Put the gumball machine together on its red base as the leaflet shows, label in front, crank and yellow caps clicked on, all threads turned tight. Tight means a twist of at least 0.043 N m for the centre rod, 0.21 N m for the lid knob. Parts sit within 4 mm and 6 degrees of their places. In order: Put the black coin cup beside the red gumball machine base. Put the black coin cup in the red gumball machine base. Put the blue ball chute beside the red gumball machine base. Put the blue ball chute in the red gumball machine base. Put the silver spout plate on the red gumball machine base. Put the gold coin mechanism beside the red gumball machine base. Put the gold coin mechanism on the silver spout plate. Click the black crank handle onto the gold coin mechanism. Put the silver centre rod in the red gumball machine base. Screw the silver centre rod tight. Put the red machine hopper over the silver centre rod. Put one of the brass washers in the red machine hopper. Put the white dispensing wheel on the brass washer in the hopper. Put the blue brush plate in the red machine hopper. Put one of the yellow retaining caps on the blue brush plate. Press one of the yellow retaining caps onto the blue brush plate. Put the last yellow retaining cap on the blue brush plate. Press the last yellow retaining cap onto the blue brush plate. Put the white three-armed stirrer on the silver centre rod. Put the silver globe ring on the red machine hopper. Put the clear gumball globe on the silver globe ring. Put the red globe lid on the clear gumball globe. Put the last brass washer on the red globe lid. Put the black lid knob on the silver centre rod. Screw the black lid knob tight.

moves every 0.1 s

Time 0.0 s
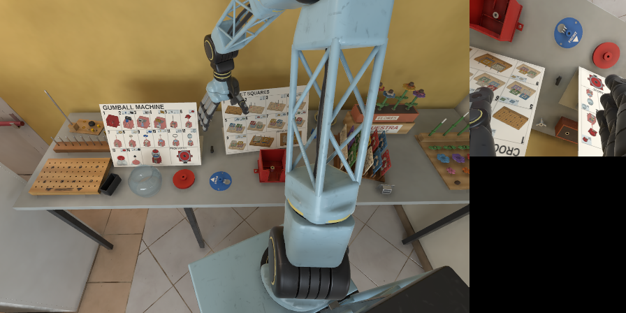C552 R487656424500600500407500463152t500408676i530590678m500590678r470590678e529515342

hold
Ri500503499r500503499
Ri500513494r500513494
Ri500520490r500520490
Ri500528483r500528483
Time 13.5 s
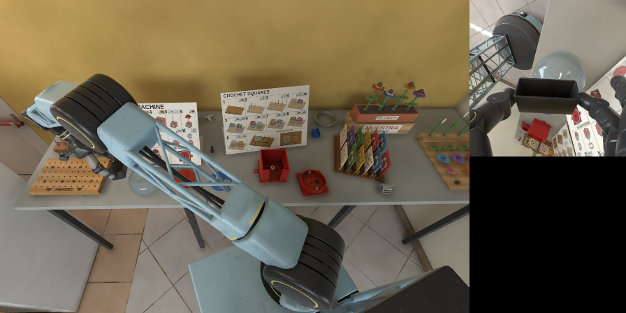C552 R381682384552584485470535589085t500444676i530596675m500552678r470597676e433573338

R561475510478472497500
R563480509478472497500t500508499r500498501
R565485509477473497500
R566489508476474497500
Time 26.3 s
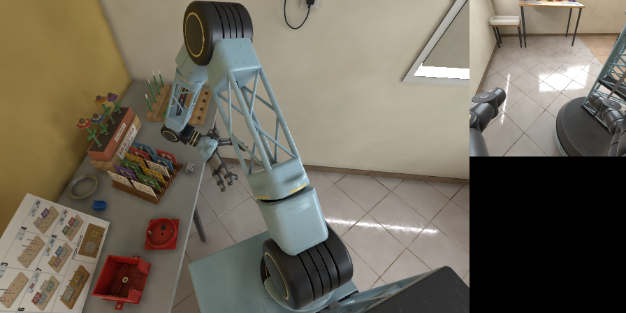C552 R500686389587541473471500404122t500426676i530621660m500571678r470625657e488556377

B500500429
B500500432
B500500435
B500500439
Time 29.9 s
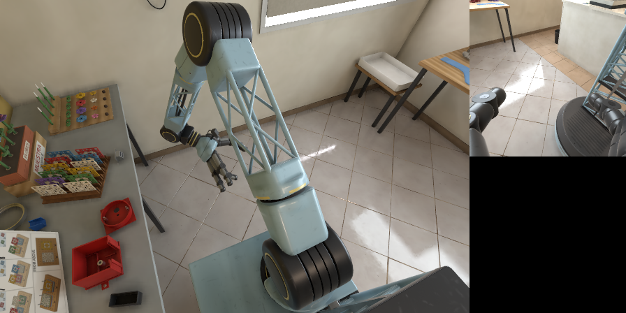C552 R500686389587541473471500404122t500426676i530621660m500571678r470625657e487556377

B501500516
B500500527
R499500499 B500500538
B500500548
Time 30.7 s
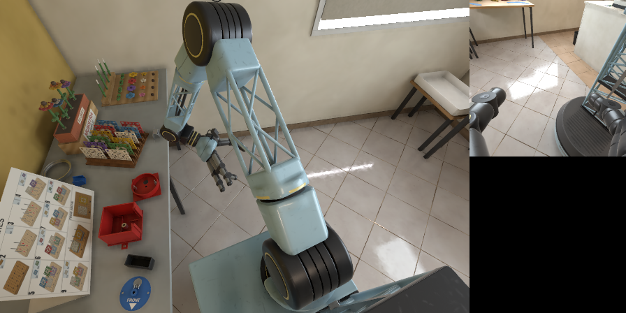C552 R500686389587541473471500404122t500426676i530621660m500571678r470625657e487557377

R500499499500499500500 B500500577
B500500579
B500500580
R500500500 B500500579
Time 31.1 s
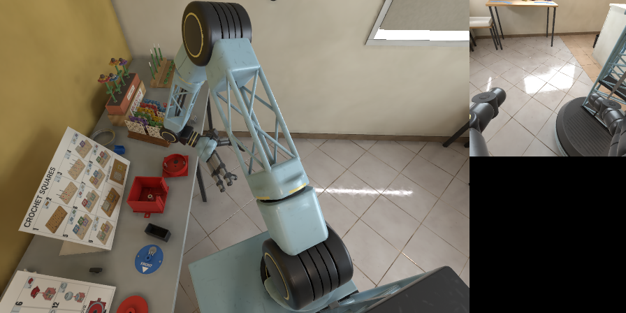C552 R500686389587541474471500404122t500426676i530621660m500571678r470625657e487556376

B500500576
B500500572
B500500567
B500500560
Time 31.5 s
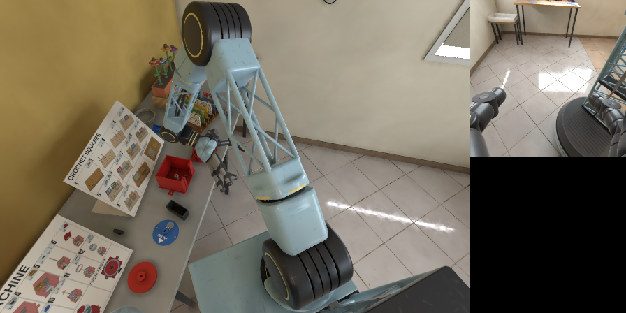C552 R500686389587541474471500404122t500426676i530621660m500571678r470625657e487556376

B500500552
R501500500 B500500543
B500500533
B500500523
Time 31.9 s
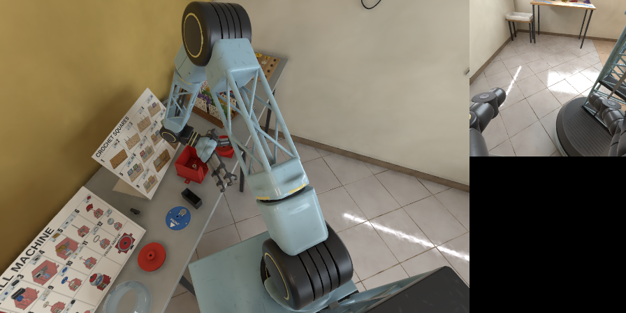C552 R500686389587541474472500404122t500426676i530621660m500571678r470625657e487556376

R501500501 B500500512
R502500501500501500500
hold
R501500500
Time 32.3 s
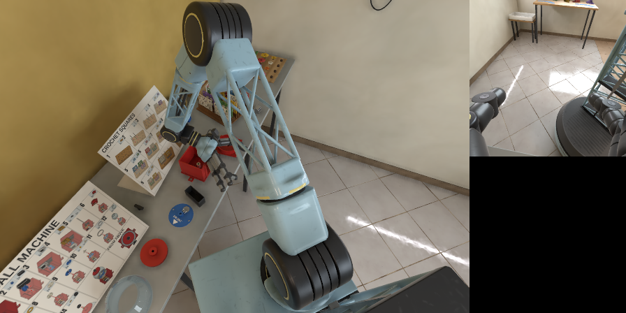C552 R500686389587541473471500404122t500426676i530621660m500571678r470625657e487557376

hold
hold
hold
R496501498502500502500t500501500i500504497m500498500
R492503496503501505500t500505500m500494500
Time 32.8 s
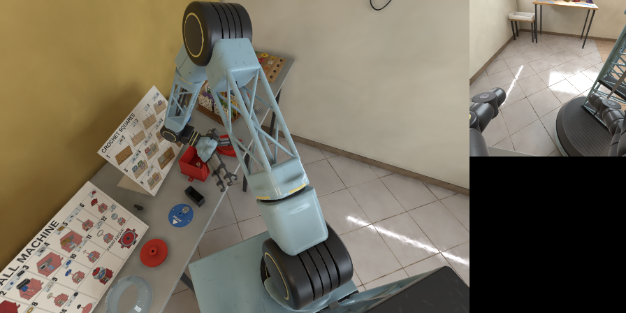C552 R500686389587542474471500404122t500426676i530622660m500571678r470625657e487556376

R489503494504501506500t500508500m500491500
R490504495504502507500t500511500m500489500
R489504495505502507500t500509500m500489500
R488504494505502508500t500507500m500489500
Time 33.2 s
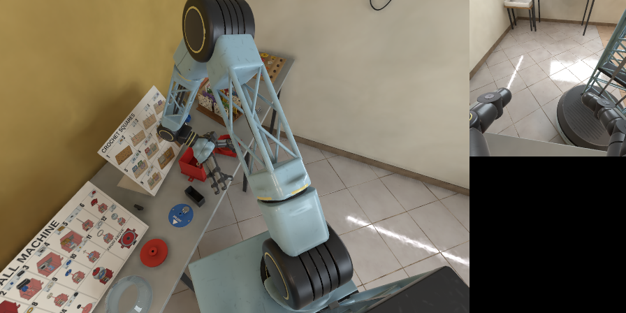C552 R495688387582551475468504405101t500436676i530624657m500559678r470625657e488553374

R486504493506502509500t500506500m500489500
R485505492506502510500t500507500m500489500
R484505492506503510500t500508500m500488500
R484506492506503511500t500509500m500488500
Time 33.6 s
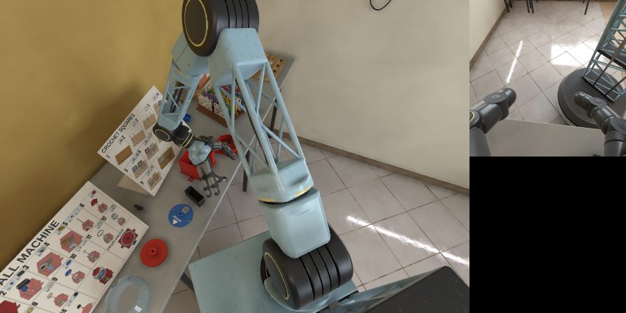C552 R488690384574563477465508407080t500443676i530625657m500546678r470625657e490548371

R483506492507503511500t500509500m500488500
R483506491507503511500t500509500m500488500
R483506490506504511500t500510500m500488500
R483506491506504512500t500511500m500488500
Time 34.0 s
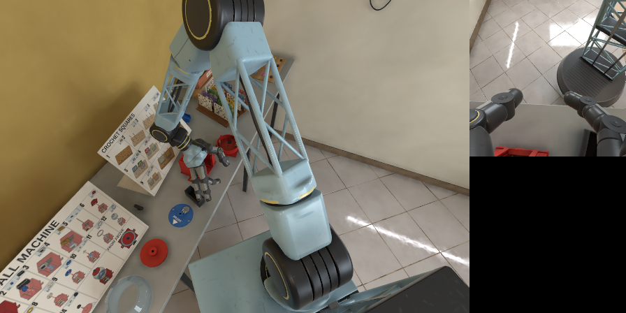C552 R481693380563575481459511409056t500453676i530625657m500532678r470625657e492542367

R483506491506504512500t500512500m500489500
R483506491506504512500t500512500m500489500
R483507491506504512500t500512500m500495500
R484507491506504512500t500512500m500495500
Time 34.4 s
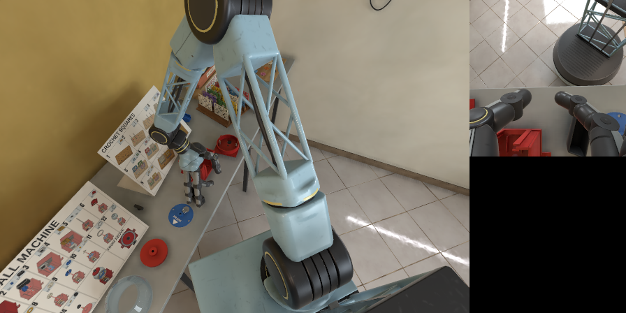C552 R474696377549586485453512413031t500466676i530625657m500520678r470625657e494538363

R483506490505504512500t500512500m500496500
R483506490505504512500t500512500m500497500
R484507491505504512500t500504499i500499501m500493498r500499501
R484506492505504512500t500511496i500495504m500481492r500497503
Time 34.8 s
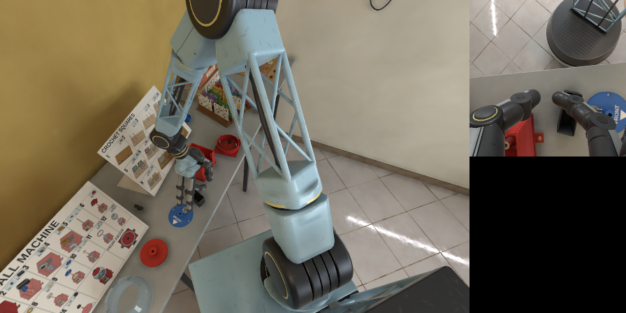C552 R466699373534593490446511417014t500478676i530625657m500515678r470625657e496534359

R485506492504504511500t500502500i500500499m500501500r500500499
R485505493503504510500t500503500i500501499m500499500r500500499
R486505493503504510500t500500502m500510504r500502498
R486505493503504510500i500502499
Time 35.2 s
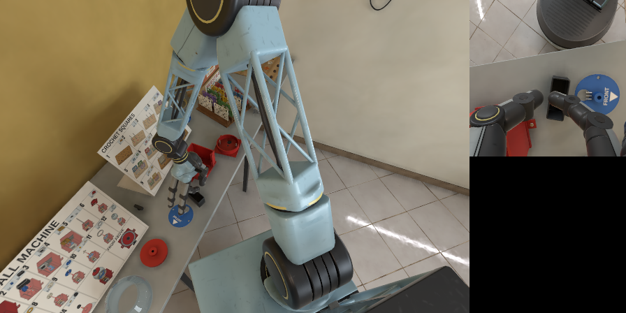C552 R460702370520598494440507421006t500482675i530624657m500511676r470624657e496531357

R488505493503503509500
R489505495503503509500
R490504495503503508500
R490503496502502507500
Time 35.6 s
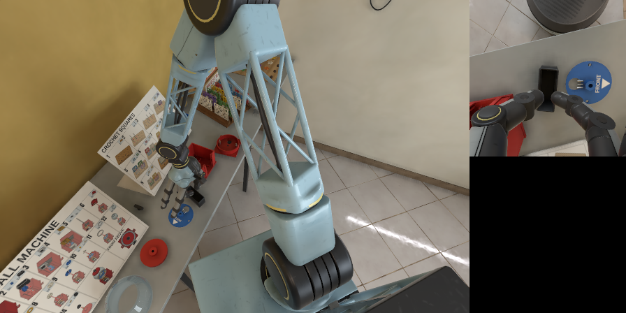C552 R454704368508600498435503424010t500482676i530625657m500515678r470625657e495530354

R490503495502502507500m500501500
R491503497502502506500
R495502498501501504500
hold
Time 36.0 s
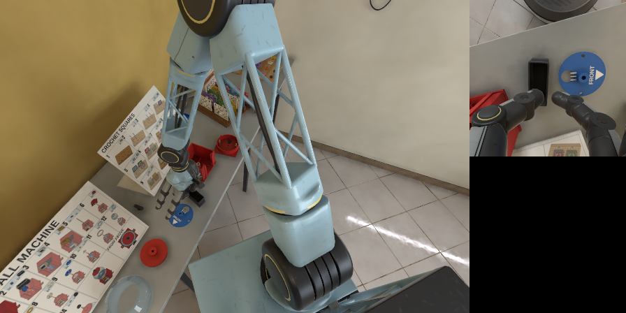C552 R451705367500600500433500426011t500482676i530625657m500516678r470625657e494529353

R500500500
hold
hold
hold
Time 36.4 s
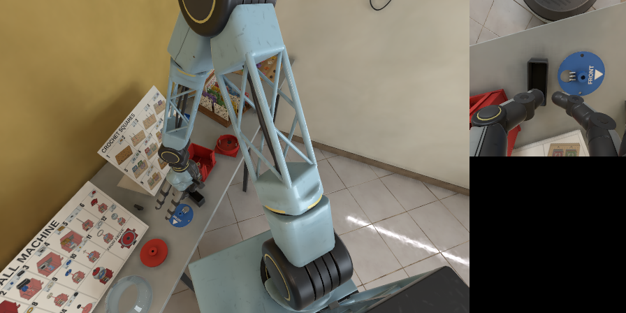C552 R451705367500600500433500426011t500482676i530625657m500516678r470625657e494529353

R501510501
R500519501
R499523501
R500520501
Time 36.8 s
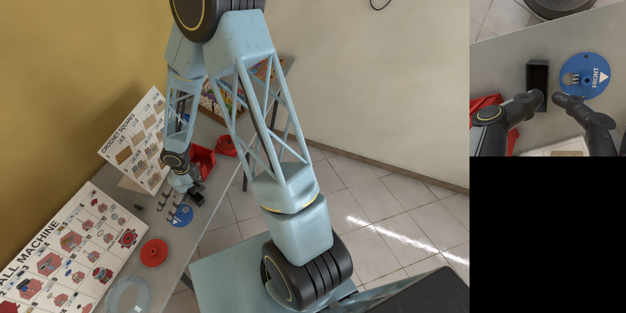C552 R451711367500600499433500425011t500482676i530625657m500516678r470625657e489533355

R501516500
R501512500
R500506500
hold
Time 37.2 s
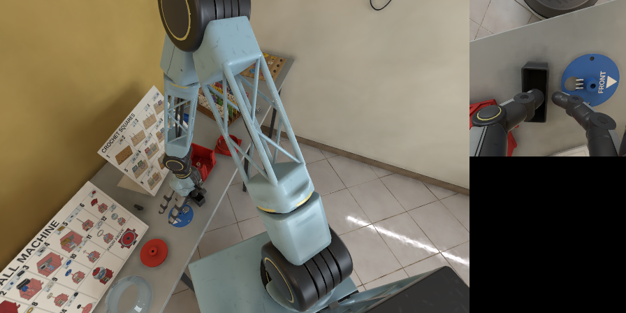C552 R451717367500600500433500426011t500482676i530625657m500516678r470625657e485537357

hold
hold
R500500501t500502500m500499500
R501500502t500505500m500495500
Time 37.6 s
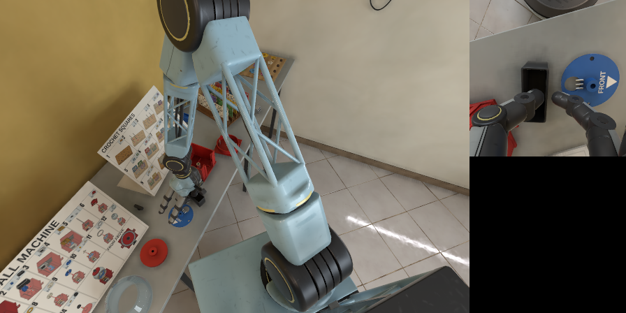C552 R451716367500600500433500425010t500483676i530625657m500516678r470625657e484537357

Rt500505500
Rt500505500m500495500
Rt500505500m500495500
Rt500502500m500495500
